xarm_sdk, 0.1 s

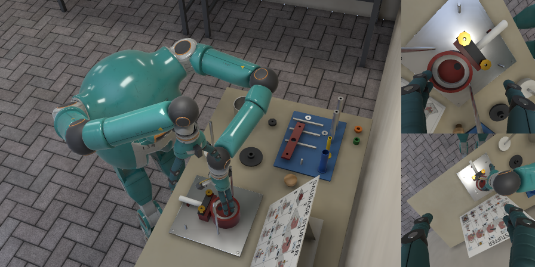R 500 -67 450, 0 0 -100, 0 100 0, 126, tips 0 -75 146, 12 74 147, -12 74 147. L 428 54 112, -10 2 -99, -96 24 10, 126, tips 0 75 146, 12 -73 147, -12 -73 147. Base. Camera 1136 -407 1463, -55 33 -77, 60 79 -10
right.set_servo_cartesian([499.6, -66.9, 450.2, -179.8, 0.0, -179.9])
right.set_gripper_position(850)
right.move_thumb(0.0, -74.9, 145.6)
right.move_index(11.5, 73.6, 146.7)
right.move_middle(-11.5, 73.6, 146.7)
left.set_servo_cartesian([428.2, 53.8, 112.2, 174.1, -0.1, -104.0])
left.set_gripper_position(850)
left.move_thumb(0.0, 74.9, 145.7)
left.move_index(11.5, -73.2, 146.8)
left.move_middle(-11.5, -73.2, 146.8)
base.move(0.0, 0.0, 0.0)

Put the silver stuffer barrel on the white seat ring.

right.set_servo_cartesian([480.3, -88.7, 450.7, -179.8, 0.1, -180.0])
left.set_servo_cartesian([426.7, 60.6, 144.9, 174.1, -0.9, -99.0])
left.set_gripper_position(730)
left.move_thumb(0.0, 63.0, 145.8)
left.move_index(11.5, -61.2, 146.8)
left.move_middle(-11.5, -61.3, 146.8)
base.move(0.0, 0.1, 0.0)
